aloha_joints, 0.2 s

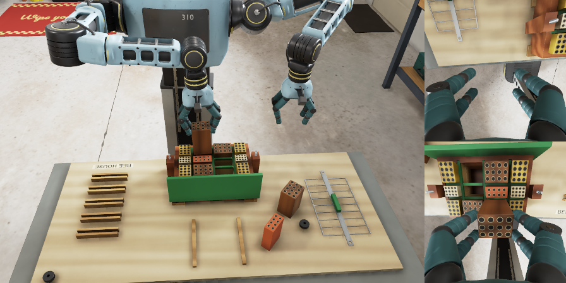R joints 99 6 -94 103 -87 82 1, 356 83 1045, 7 6 -100, 10 -99 -6, 50, tips 19 -33 131, 19 33 131, -19 33 131, -19 -33 131. L joints 35 114 -39 141 -79 74 -55, 293 351 1038, 0 0 -100, 0 -100 0, 59, tips 19 38 131, 19 -38 131, -19 -38 131, -19 38 131. Torso joints 760. Base. Camera 1120 138 1681, -74 -2 -67, -3 100 0
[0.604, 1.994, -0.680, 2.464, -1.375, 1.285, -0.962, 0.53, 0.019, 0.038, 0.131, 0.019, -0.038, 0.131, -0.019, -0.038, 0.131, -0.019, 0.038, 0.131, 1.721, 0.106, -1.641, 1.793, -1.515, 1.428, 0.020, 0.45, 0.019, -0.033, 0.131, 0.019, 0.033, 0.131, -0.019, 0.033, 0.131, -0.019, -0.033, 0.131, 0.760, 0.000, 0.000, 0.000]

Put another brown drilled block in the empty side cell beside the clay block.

[0.604, 1.994, -0.680, 2.464, -1.375, 1.285, -0.962, 0.54, 0.019, 0.038, 0.131, 0.019, -0.038, 0.131, -0.019, -0.038, 0.131, -0.019, 0.038, 0.131, 1.705, 0.102, -1.661, 1.793, -1.534, 1.411, 0.020, 0.31, 0.019, -0.028, 0.130, 0.019, 0.026, 0.130, -0.019, 0.025, 0.130, -0.019, -0.025, 0.130, 0.760, 0.000, 0.000, 0.000]
